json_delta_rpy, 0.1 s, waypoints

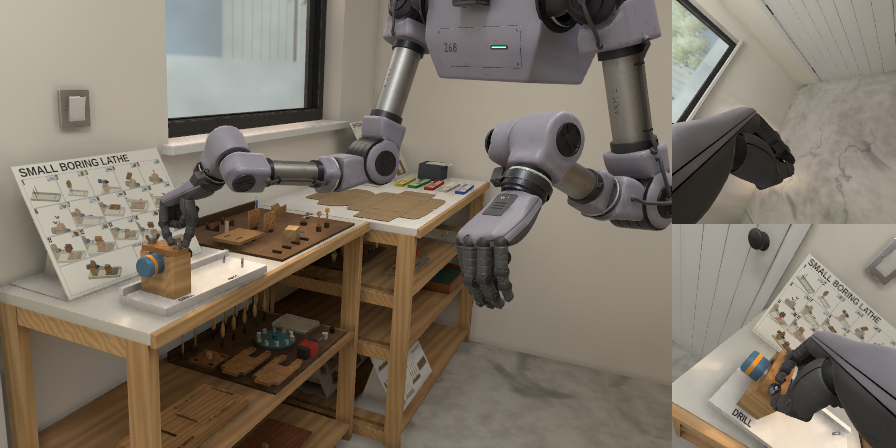R 532 -333 139, 2 -1 -100, 53 -85 2, 6, tips 15 31 125, 22 61 125, 5 44 74, -11 40 66, -27 38 59. L 345 322 213, -3 17 -99, -100 5 4, 0, tips 15 -41 124, 21 -51 125, 5 -50 125, -11 -51 122, -29 -52 109. Base. Camera 926 833 493, -54 -81 -25, -84 54 4

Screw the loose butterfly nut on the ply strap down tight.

{"right": {"rotation": {"roll": -0.6, "pitch": -0.1, "yaw": -7.0}, "grip": 0.05, "thumb": {"thumb_x": 0.7, "thumb_y": 1.5, "thumb_z": -0.4}, "index": {"index_x": 0.0, "index_y": -0.4, "index_z": 0.7}, "middle": {"middle_x": 0.0, "middle_y": 0.0, "middle_z": 0.9}, "ring": {"ring_x": -0.1, "ring_y": 0.0, "ring_z": 0.1}, "little": {"little_x": -0.1, "little_y": 0.0, "little_z": 0.1}}, "left": {"position": {"x": -0.9, "y": -1.3, "z": 0.1}, "rotation": {"roll": 0.2, "pitch": -0.1, "yaw": 0.1}, "thumb": {"thumb_x": 0.4, "thumb_y": -3.3, "thumb_z": -1.6}, "index": {"index_x": 0.0, "index_y": 2.7, "index_z": -0.9}, "middle": {"middle_x": 0.0, "middle_y": 0.3, "middle_z": 0.6}, "ring": {"ring_x": -0.3, "ring_y": 0.1, "ring_z": 0.0}, "little": {"little_x": 0.0, "little_y": 0.1, "little_z": 0.0}}, "base": {"forward": -0.1, "left": -0.2, "turn_left": 0.0}}
